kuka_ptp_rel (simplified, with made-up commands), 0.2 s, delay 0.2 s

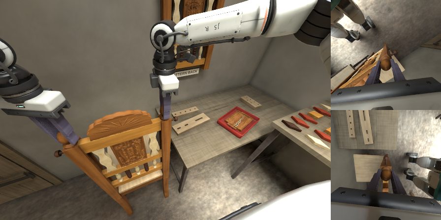R joints 124 29 -119 94 -61 78 149, 477 -147 377, 0 0 -100, -100 9 0, 35. L joints 103 41 -90 98 -79 97 -148, 466 184 377, 0 0 -100, 43 90 0, 35. Torso joints 368. Base. Head -20 41. Camera 149 -29 695, 71 -26 -66, -34 -94 0

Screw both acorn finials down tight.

R: PTP_REL {A1 0.05, A2 0.03, A3 -0.04, A4 0.05, A5 0.10, A6 -0.06, A7 0.84}
R: GRIP(24.1)
L: PTP_REL {A1 -0.03, A2 0.12, A3 0.06, A4 0.12, A5 -0.03, A6 -0.05, A7 -0.41}
L: GRIP(23.9)
